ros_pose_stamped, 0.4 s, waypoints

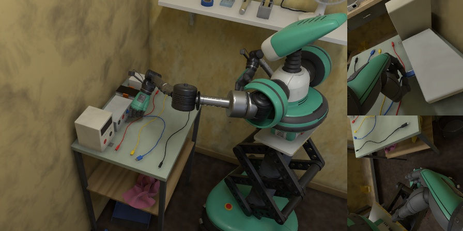R 259 -43 923, -72 64 -24, 55 32 -77, 96, tips 15 -12 123, 21 106 124, 4 106 125, -13 107 122, -28 104 102. L 589 428 833, 24 12 -96, 44 -90 0, 0, tips 17 -37 105, 19 -56 107, 6 -43 68, -10 -41 60, -22 -40 54. Base. Camera -315 1150 1901, 48 -55 -68, -71 -70 6
right_pose: {position: {x: 0.2586, y: -0.0426, z: 0.9234}, orientation: {x: -0.579, y: -0.535, z: 0.060, w: 0.612}}
right_gripper: {position: 0.0960}
right_thumb: {thumb_x: 0.0150, thumb_y: -0.0120, thumb_z: 0.1231}
right_index: {index_x: 0.0211, index_y: 0.1057, index_z: 0.1242}
right_middle: {middle_x: 0.0040, middle_y: 0.1064, middle_z: 0.1253}
right_ring: {ring_x: -0.0125, ring_y: 0.1067, ring_z: 0.1216}
right_little: {little_x: -0.0281, little_y: 0.1044, little_z: 0.1022}
left_pose: {position: {x: 0.5889, y: 0.4283, z: 0.8325}, orientation: {x: -0.965, y: -0.223, z: -0.133, w: 0.033}}
left_gripper: {position: 0.0000}
left_thumb: {thumb_x: 0.0175, thumb_y: -0.0375, thumb_z: 0.1047}
left_index: {index_x: 0.0187, index_y: -0.0562, index_z: 0.1068}
left_middle: {middle_x: 0.0064, middle_y: -0.0433, middle_z: 0.0683}
left_ring: {ring_x: -0.0099, ring_y: -0.0413, ring_z: 0.0597}
left_little: {little_x: -0.0221, little_y: -0.0403, little_z: 0.0539}
base: {forward: 0.0000, left: 0.0000, turn_left: 0.000}

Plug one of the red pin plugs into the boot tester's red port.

right_pose: {position: {x: 0.2585, y: -0.0428, z: 0.9238}, orientation: {x: -0.580, y: -0.535, z: 0.059, w: 0.611}}
left_pose: {position: {x: 0.5886, y: 0.4283, z: 0.8325}, orientation: {x: -0.965, y: -0.222, z: -0.135, w: 0.032}}
left_gripper: {position: 0.0068}
left_thumb: {thumb_x: 0.0176, thumb_y: -0.0311, thumb_z: 0.1067}
left_index: {index_x: 0.0178, index_y: -0.0625, index_z: 0.1073}
left_middle: {middle_x: 0.0064, middle_y: -0.0436, middle_z: 0.0731}
left_ring: {ring_x: -0.0100, ring_y: -0.0407, ring_z: 0.0645}
left_little: {little_x: -0.0217, little_y: -0.0399, little_z: 0.0578}
base: {forward: 0.0005, left: 0.0002, turn_left: -0.001}
